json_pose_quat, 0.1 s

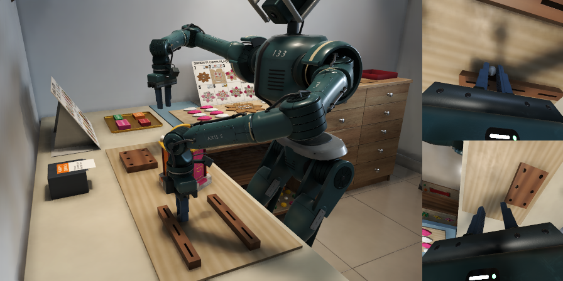R 404 -266 992, -1 0 -100, 87 50 -1, 34. L 509 206 807, 0 0 -100, 1 100 0, 17. Base. Camera 754 944 1294, -39 -86 -34, -91 41 -1
{"right": {"position": [0.404, -0.266, 0.992], "rotation": [0.002, -0.501, -0.865, 0.002], "gripper": 0.034}, "left": {"position": [0.509, 0.206, 0.807], "rotation": [0.002, 0.004, 1.000, 0.002], "gripper": 0.017}, "base": [0.000, 0.000, 0.000]}

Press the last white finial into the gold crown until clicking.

{"left": {"position": [0.509, 0.205, 0.840], "rotation": [0.003, 0.004, 1.000, 0.001], "gripper": 0.000}}
